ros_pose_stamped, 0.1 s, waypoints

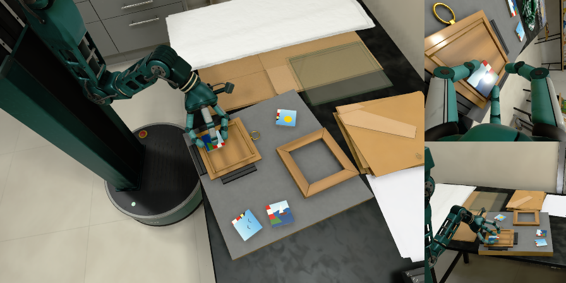R 373 -173 72, 23 -76 -60, -72 -55 43, 56, tips 0 -40 153, 25 15 150, -34 20 152. Base. Camera 449 -520 696, -11 48 -87, 99 -1 -13
pose: {position: {x: 0.3729, y: -0.1731, z: 0.0717}, orientation: {x: 0.838, y: -0.313, z: 0.269, w: 0.356}}
gripper: {position: 0.0559}
thumb: {thumb_x: 0.0000, thumb_y: -0.0403, thumb_z: 0.1526}
index: {index_x: 0.0253, index_y: 0.0146, index_z: 0.1501}
middle: {middle_x: -0.0340, middle_y: 0.0196, middle_z: 0.1518}
base: {forward: 0.0000, left: 0.0000, turn_left: 0.000}

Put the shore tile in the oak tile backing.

pose: {position: {x: 0.3800, y: -0.1935, z: 0.0927}, orientation: {x: 0.839, y: -0.313, z: 0.269, w: 0.355}}
gripper: {position: 0.0693}
thumb: {thumb_x: 0.0000, thumb_y: -0.0433, thumb_z: 0.1526}
index: {index_x: 0.0360, index_y: 0.0206, index_z: 0.1517}
middle: {middle_x: -0.0383, middle_y: 0.0221, middle_z: 0.1518}
